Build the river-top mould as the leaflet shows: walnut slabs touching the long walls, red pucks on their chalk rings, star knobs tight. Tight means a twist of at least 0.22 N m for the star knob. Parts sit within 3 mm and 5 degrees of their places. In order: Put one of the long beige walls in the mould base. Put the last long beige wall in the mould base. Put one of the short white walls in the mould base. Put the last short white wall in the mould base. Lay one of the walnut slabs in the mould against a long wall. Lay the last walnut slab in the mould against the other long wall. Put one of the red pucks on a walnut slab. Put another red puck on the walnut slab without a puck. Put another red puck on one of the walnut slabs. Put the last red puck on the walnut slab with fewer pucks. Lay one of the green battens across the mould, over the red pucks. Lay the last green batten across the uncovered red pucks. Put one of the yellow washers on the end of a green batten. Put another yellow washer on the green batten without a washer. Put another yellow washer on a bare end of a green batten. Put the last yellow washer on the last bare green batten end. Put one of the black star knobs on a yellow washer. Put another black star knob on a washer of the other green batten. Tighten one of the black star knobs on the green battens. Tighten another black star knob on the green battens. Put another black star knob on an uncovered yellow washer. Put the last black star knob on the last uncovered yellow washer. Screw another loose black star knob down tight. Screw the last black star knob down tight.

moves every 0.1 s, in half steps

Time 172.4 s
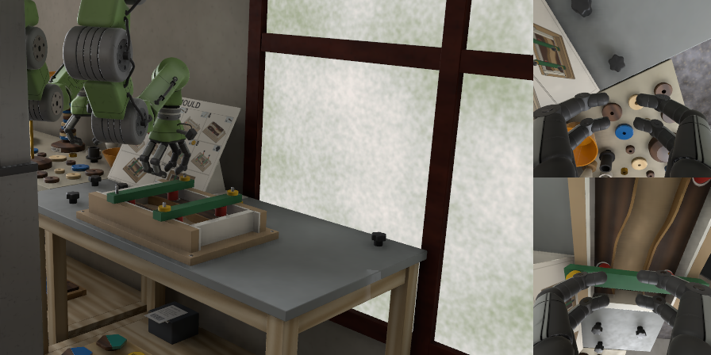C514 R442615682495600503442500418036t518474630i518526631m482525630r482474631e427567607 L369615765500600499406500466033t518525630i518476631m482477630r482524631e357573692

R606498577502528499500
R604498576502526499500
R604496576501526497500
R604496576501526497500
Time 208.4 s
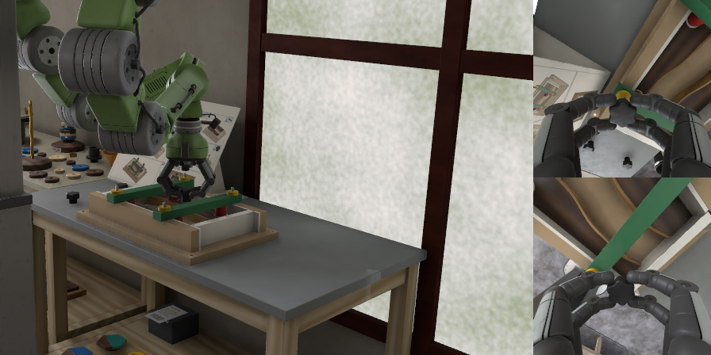C514 R456613626501600500600499507014t519484629i518514629m482514629r482484629e442561551 L450613697499600500479500402016t519517629i518485630m482486629r482515630e398568642

R430494499499450503500
R448496500499464503500 Li500507497
R465496500501474502500
R482498499
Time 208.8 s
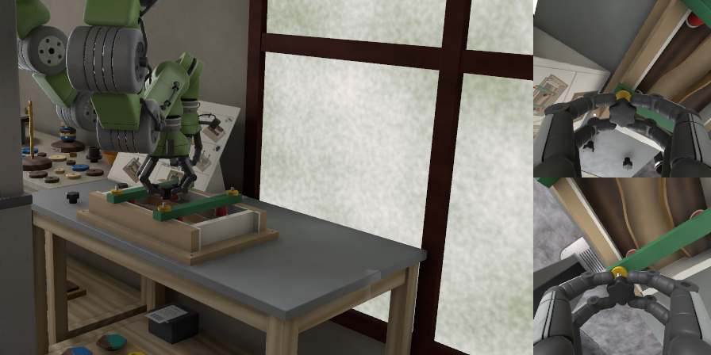C514 R447612626500600500595500531014t519484629i518514629m482514629r482484629e441560550 L450613697500600500479500402016t519517629i518485630m482485629r482515630e398568642

hold
hold
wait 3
R499500498 L501496497
hold
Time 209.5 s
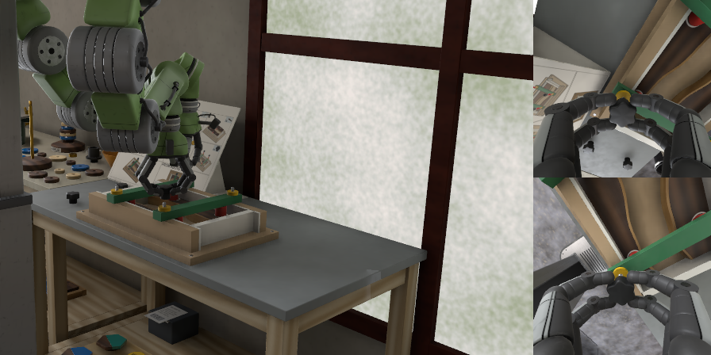C514 R447613626500600500595500531014t519484629i518514629m482514629r482484629e441560550 L450613697500600500479500402016t519517629i518485630m482485629r482515630e398568642

Ri500488495
hold
Li501507496
R497500499i500488494
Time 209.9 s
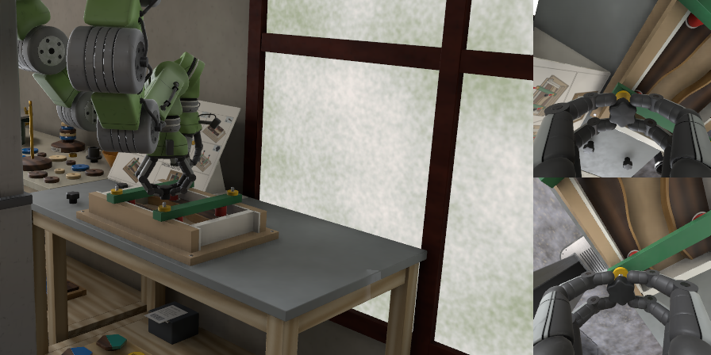C514 R447613626500600500595500531014t519484629i518514630m482514629r482484629e441560550 L450612696500600500479500402016t519517629i518485630m482485629r482515630e398568642

R497504497500504500500 L497502497
R496506495500506500500 L496504495499498498500
R497508497 L496508495
R497510499500502500500 L498508496500498500500
